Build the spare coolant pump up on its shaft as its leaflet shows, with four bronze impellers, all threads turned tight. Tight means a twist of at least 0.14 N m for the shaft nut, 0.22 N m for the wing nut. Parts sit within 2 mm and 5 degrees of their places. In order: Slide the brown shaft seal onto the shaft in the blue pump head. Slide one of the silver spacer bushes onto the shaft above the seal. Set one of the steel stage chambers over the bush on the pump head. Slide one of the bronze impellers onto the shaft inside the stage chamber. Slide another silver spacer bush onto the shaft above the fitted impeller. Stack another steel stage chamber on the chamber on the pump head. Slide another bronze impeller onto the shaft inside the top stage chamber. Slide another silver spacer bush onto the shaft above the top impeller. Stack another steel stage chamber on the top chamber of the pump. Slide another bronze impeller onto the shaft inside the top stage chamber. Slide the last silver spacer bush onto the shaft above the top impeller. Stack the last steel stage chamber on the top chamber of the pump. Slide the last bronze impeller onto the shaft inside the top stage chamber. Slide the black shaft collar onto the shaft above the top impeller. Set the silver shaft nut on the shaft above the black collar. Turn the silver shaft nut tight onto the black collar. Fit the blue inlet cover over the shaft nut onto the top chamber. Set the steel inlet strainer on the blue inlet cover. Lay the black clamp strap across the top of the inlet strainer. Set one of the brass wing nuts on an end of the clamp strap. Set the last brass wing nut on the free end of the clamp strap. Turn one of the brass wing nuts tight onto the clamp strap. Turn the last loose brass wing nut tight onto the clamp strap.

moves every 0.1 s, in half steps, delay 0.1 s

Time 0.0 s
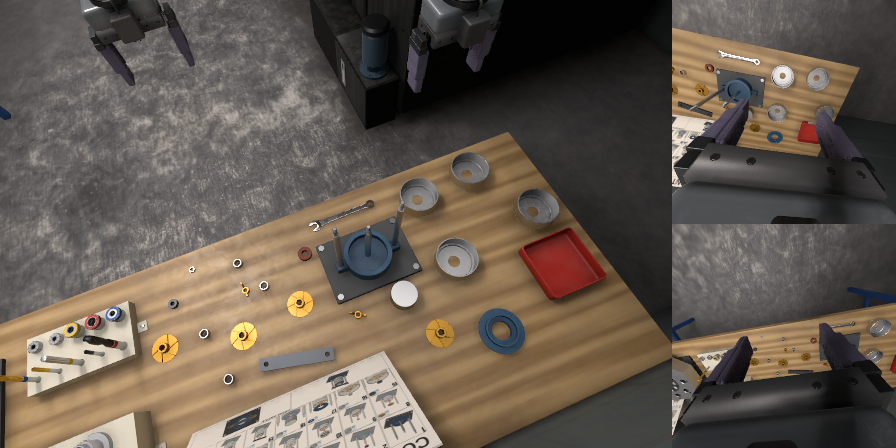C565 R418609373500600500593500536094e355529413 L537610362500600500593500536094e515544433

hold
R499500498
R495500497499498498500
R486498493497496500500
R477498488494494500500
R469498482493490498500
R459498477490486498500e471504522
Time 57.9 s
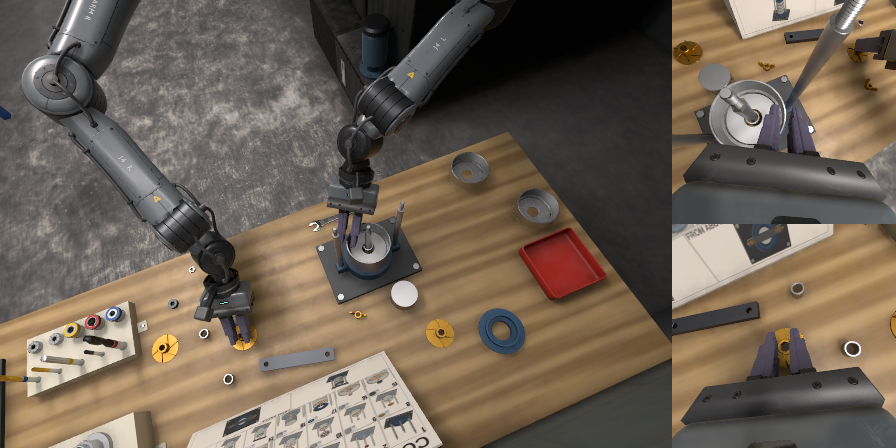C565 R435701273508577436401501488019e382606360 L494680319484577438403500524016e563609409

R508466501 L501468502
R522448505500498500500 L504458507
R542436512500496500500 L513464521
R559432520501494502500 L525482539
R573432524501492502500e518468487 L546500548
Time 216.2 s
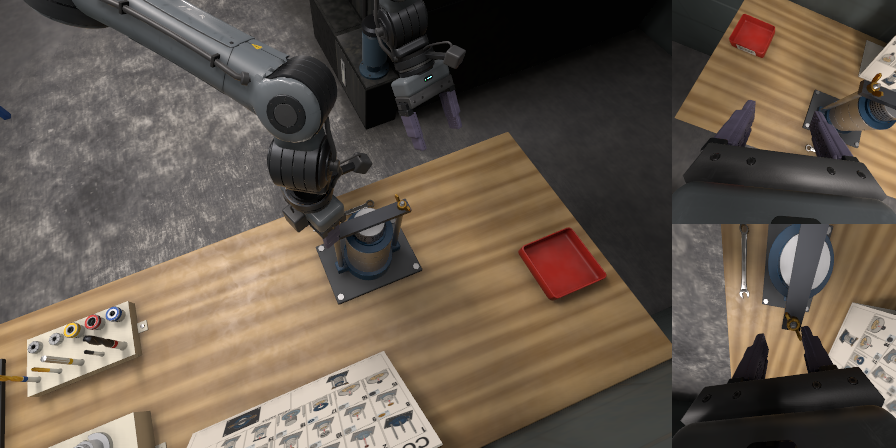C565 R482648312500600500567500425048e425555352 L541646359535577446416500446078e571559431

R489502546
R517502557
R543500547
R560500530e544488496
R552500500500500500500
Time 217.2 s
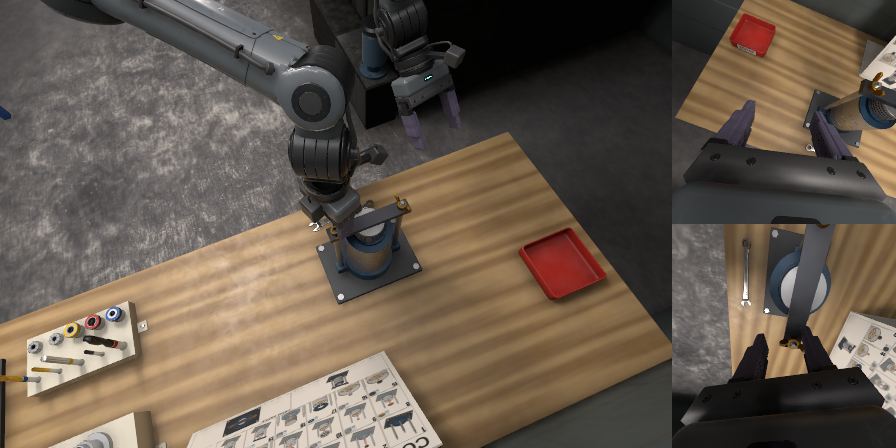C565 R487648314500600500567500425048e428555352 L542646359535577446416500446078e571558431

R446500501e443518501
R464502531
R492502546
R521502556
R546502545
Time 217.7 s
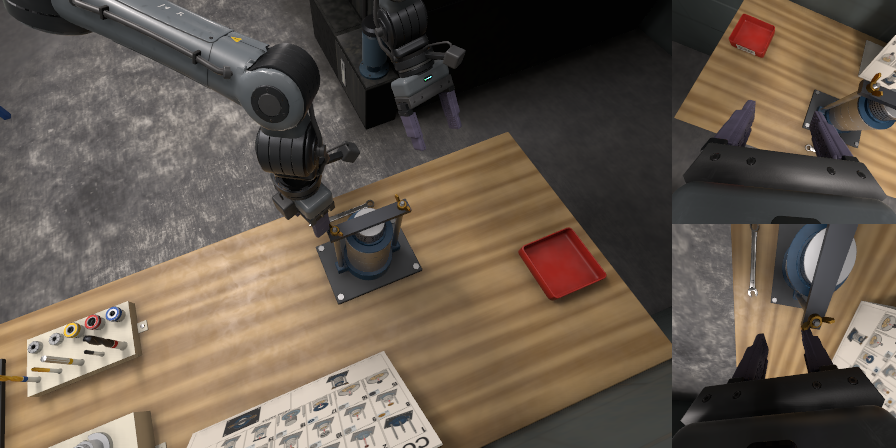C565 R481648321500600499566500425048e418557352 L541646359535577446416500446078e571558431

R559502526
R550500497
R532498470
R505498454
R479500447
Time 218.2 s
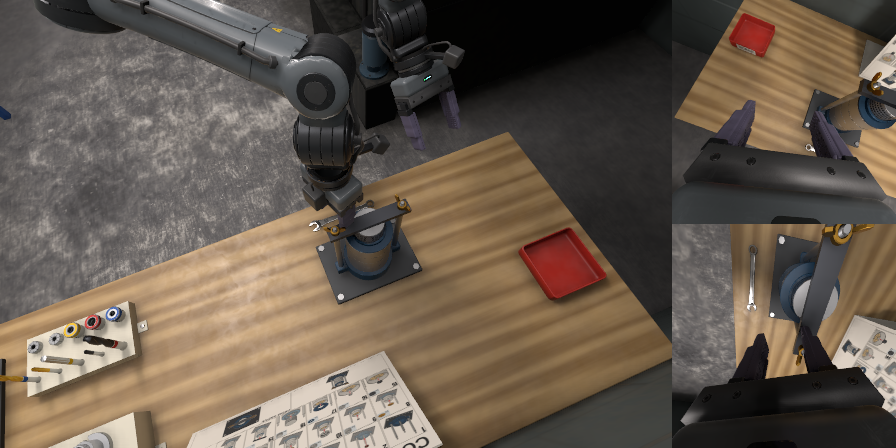C565 R491648319500600500566500425048e428557351 L541646359535577446416500446078e571558431

R461500457
R455500472
R462500490
R474500501
R494502502
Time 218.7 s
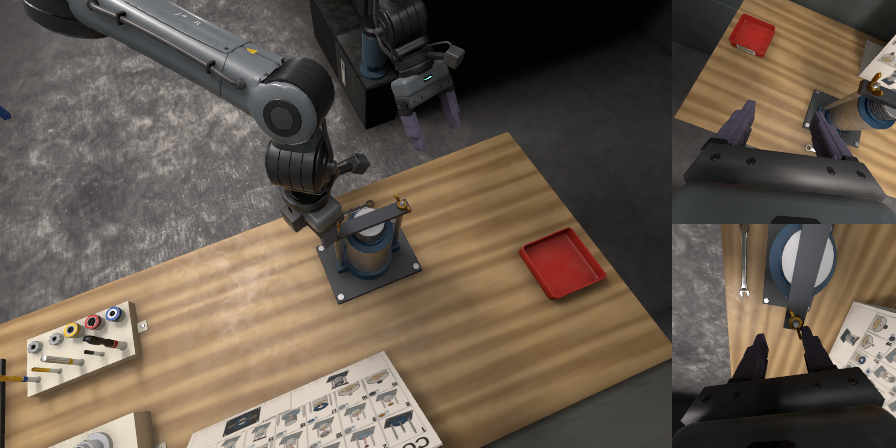C565 R482648313500600500567500425048e422558351 L541646359535577446416500446078e571558431

R516502500e518494500
R530502501
R537502500
R533504501
R523502499
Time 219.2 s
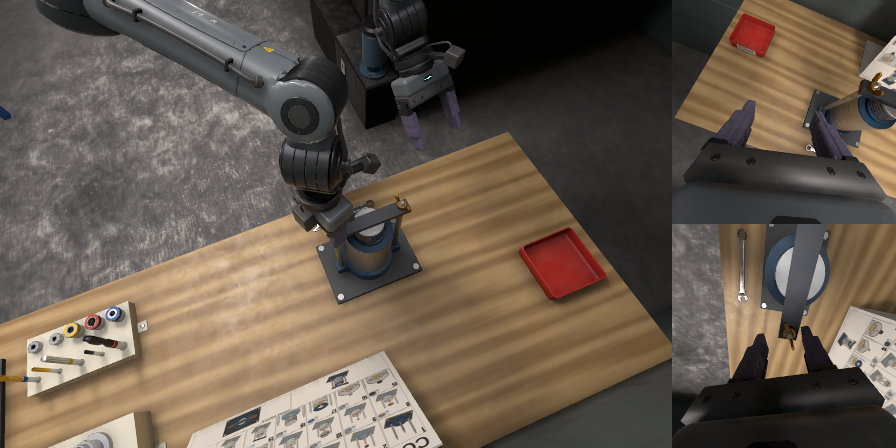C565 R489649313500600500566500425048e429557351 L541646359535577446416500446078e571559431

R512500498
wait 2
R500500500500500500460
R500500500500500500460
R500500500500500500460
hold
R500500500500500500460
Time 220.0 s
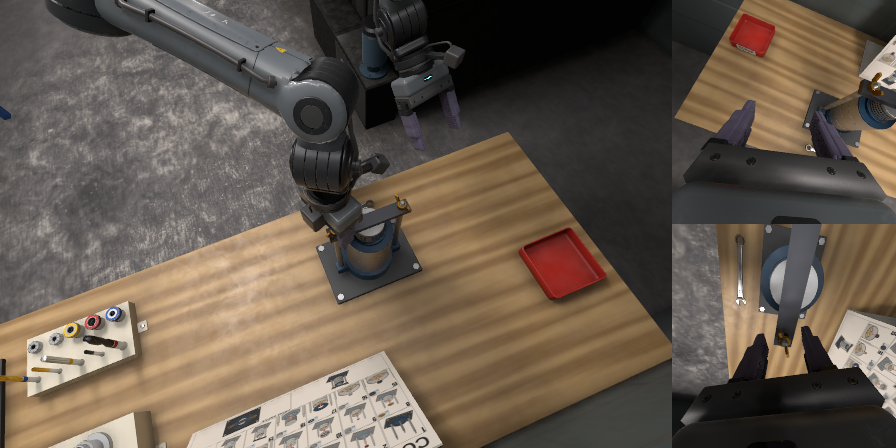C565 R490649313500600500566500425038e430557351 L541646359535577446416500446078e571559431

R500500500500500500469
hold
hold
R500500500500502500500
R500500500500530500500
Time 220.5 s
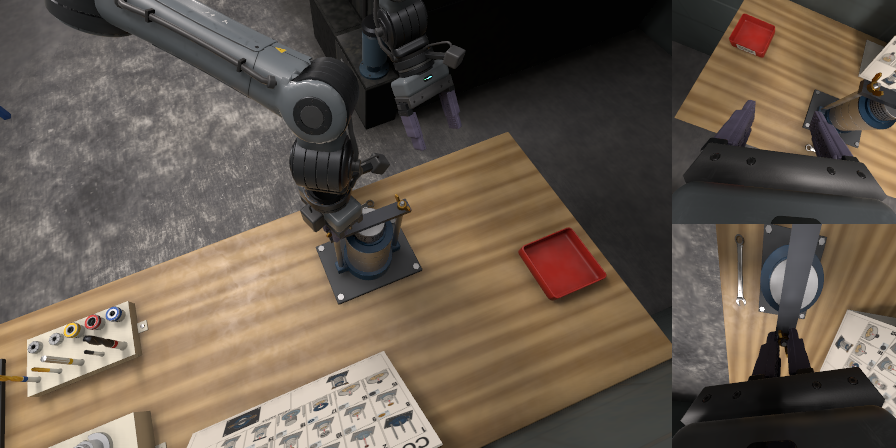C565 R490649313500600500566500425016e430557351 L541646359535577446416500446078e571559431

R500500500500572500500
R500500500500596500500
R498500501500600500500
R498500501500600500500
R498500501500602500500e495510497
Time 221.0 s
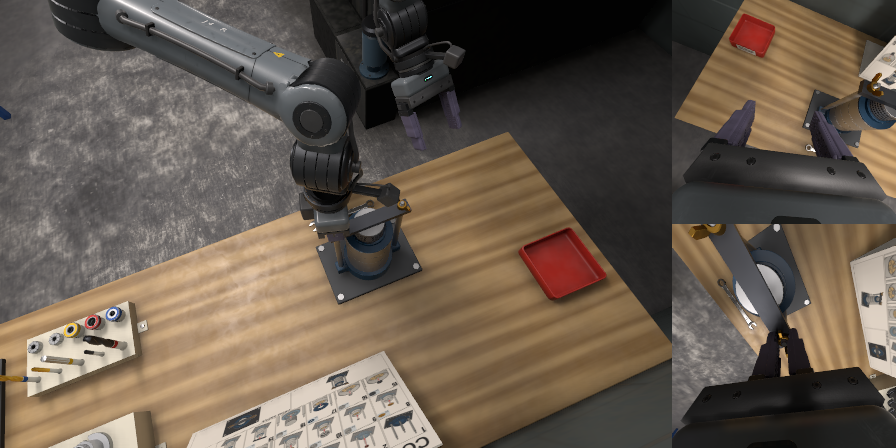C565 R490649312500600500499500400016e429561349 L541646359535577446416500446078e571559431

R498500501500602500500e498496501
R498500501500600500500
R500500503500586500500e497504500
R500500503500564500500
R500500503500550500500e503490503
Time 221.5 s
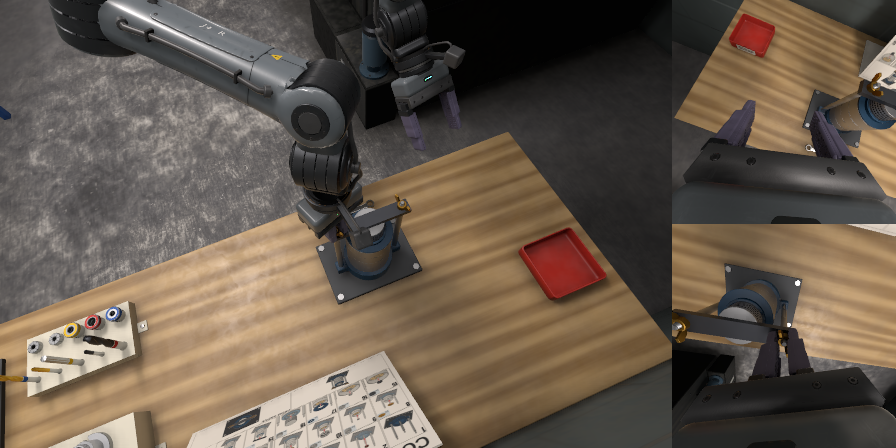C565 R490649312500600500419500441016e429563349 L541646359535577446416500446078e571559431

R500500503500548500500
R500500503500548500500
R500500503502548499500
R501500502502550499500
R500500500500550500500e503496500
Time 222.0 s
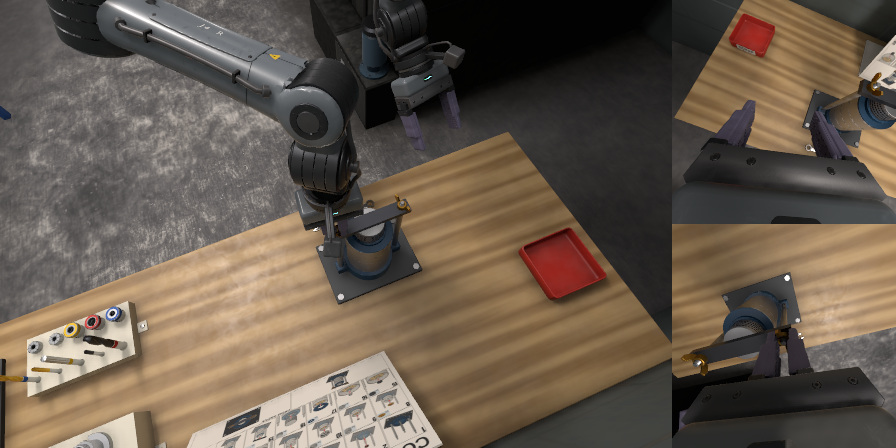C565 R490649313500600500401500483016e428563349 L541646359535577446416500446078e571559431

R502500499500550500500e505486503
R500500500500550500500
R500500500500550500500
R500500500501550502500
R500500500501542502500
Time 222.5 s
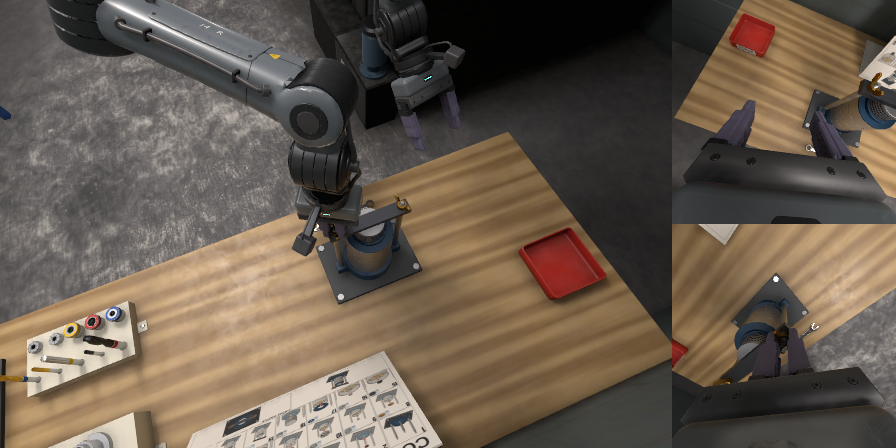C565 R490649313500600500403500523016e428563349 L541646359535577446416500446078e571559431

R500500500500488500500
hold
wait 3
R500500500500498500540
R500500500500498500540
R500500500500498500540
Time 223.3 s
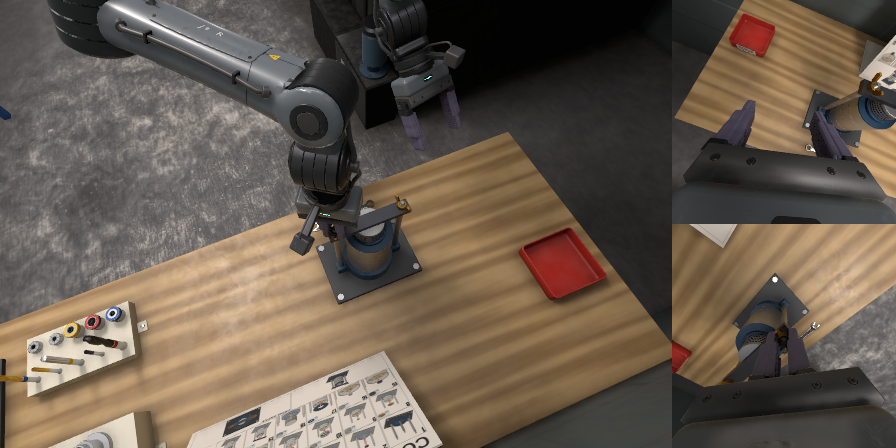C565 R490649313500600500403500523016e428563349 L541646359535577446416500446078e571558431

R500500500500498500540
R500500500500500500540
R500500500500500500529
hold
hold
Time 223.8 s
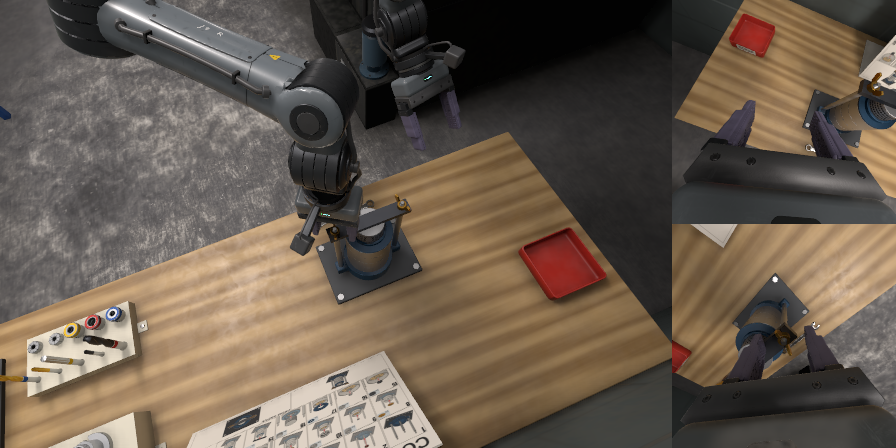C565 R490649313500600500402500522060e428563349 L541646359535577446416500446078e571559431

R500496500
R500488500e501486504
R500474500e505470509
R498456501e502464512
R495448507500496500500
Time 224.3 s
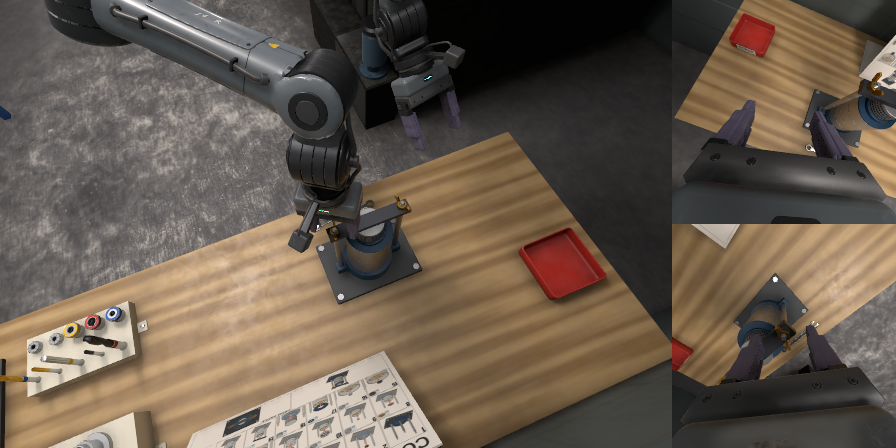C565 R490644313500600500402500522060e428558350 L541646359535577446416500446078e571558431

R489458515500490500500
R480472525500484500500e475472514
R470480539500476500500e460470518
R464484547500472500500e450478519
R461484549501470502500e446490517
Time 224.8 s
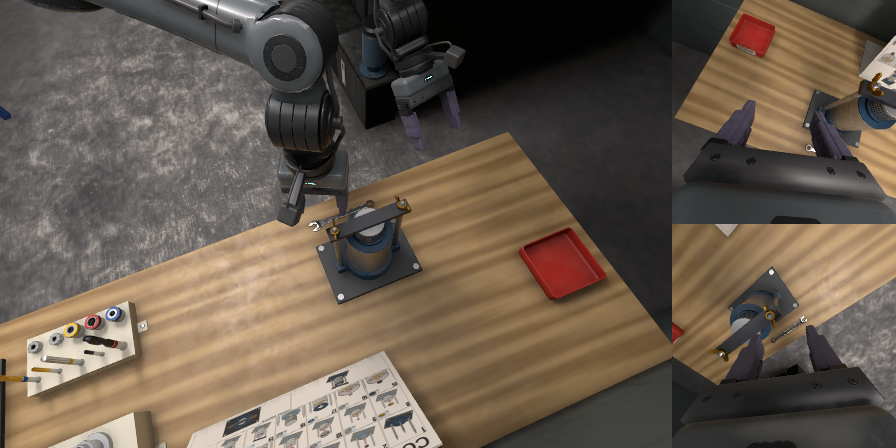C565 R483635321501600500400501504060e419551355 L541646359535577446416500446078e571559431

R461484547501472502500e449496514
R467486539500476500500e456498514
R475490529500482500500
R484494519501488502500
R493496511501492502500
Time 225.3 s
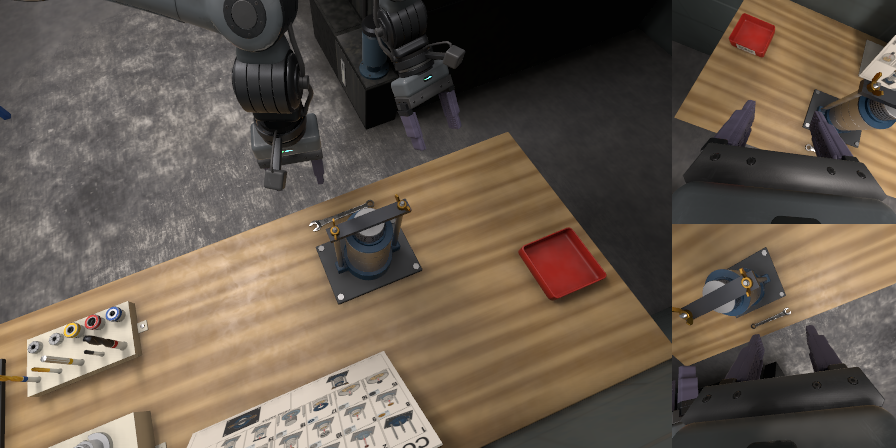C565 R475632330500600500401500484060e408550358 L541646359535577446416500446078e571559431

R498498504
hold
hold
R500500500
hold
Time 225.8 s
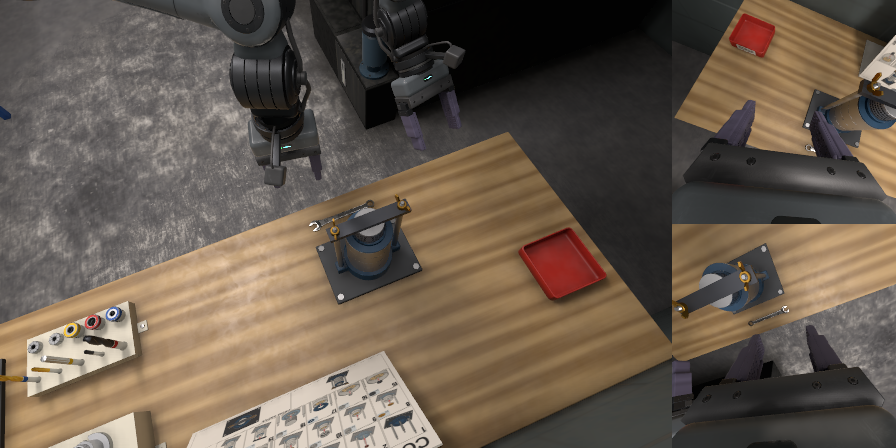C565 R475632331500600500402500482060e408550358 L541646359535577446416500446078e571559431

hold
hold
hold
hold
hold
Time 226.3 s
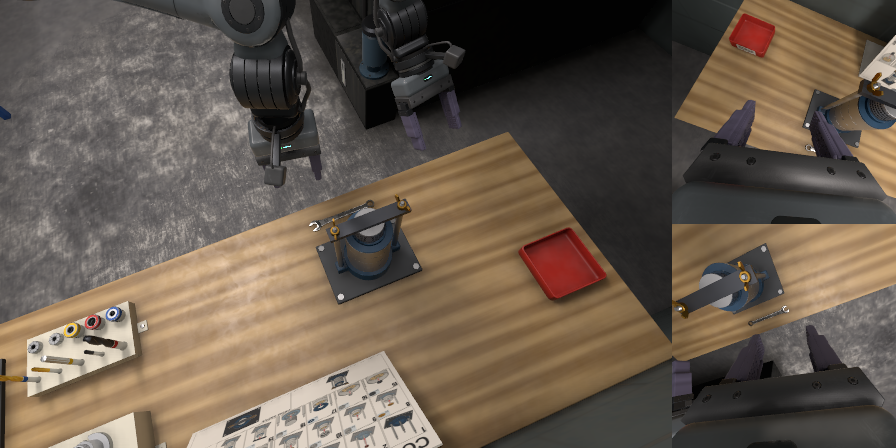C565 R475632331500600500402500483060e408550358 L541646359535577446416500446078e571559431

done
